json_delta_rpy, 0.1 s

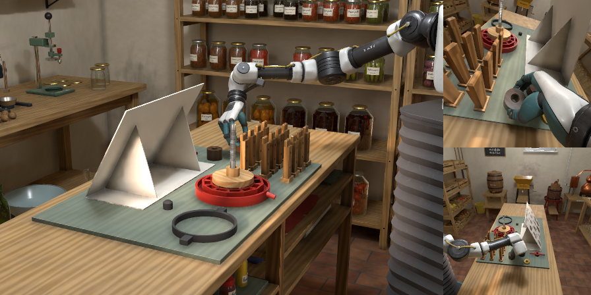R 404 -561 66, -11 35 -93, 95 30 0, 43, tips 15 17 124, 24 76 125, 6 75 125, -10 40 59, -21 40 54. Base. Camera 1571 1017 639, -54 -79 -29, -82 57 0

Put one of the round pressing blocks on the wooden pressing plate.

{"arm": {"position": {"x": 12.0, "y": 9.9, "z": 15.1}, "rotation": {"roll": 0.2, "pitch": 0.1, "yaw": -2.6}, "grip": 0.29, "little": {"little_x": -0.6, "little_y": -0.2, "little_z": -2.0}}}
